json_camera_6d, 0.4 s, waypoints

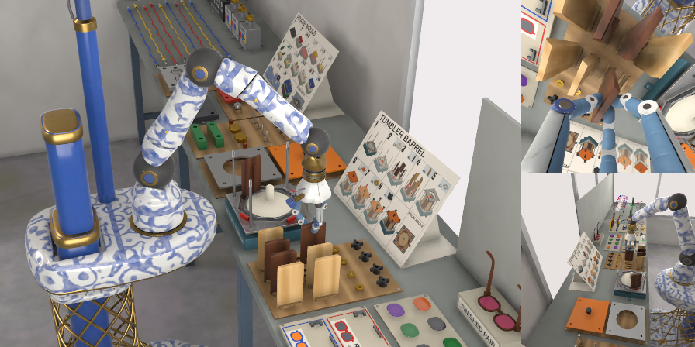R 136 136 2034, 0 85 53, -31 -50 81, 10, tips 0 -16 147, 10 7 145, -9 7 145. Base. Camera 1349, 0 -85 -53
{"arm": {"position": [0.136, 0.136, 2.034], "rotation": [-0.950, 0.168, -0.264, -0.313, -0.499, 0.808], "gripper": 0.010, "thumb": [0.000, -0.016, 0.147], "index": [0.010, 0.007, 0.145], "middle": [-0.009, 0.007, 0.145]}, "base": [0.000, 0.000, 0.000]}

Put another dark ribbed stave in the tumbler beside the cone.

{"arm": {"position": [0.134, 0.043, 1.985], "rotation": [-0.979, 0.111, -0.173, -0.205, -0.519, 0.830], "gripper": 0.000, "thumb": [0.000, -0.001, 0.140], "index": [0.004, -0.005, 0.139], "middle": [-0.002, -0.004, 0.139]}, "base": [0.000, 0.000, 0.000]}
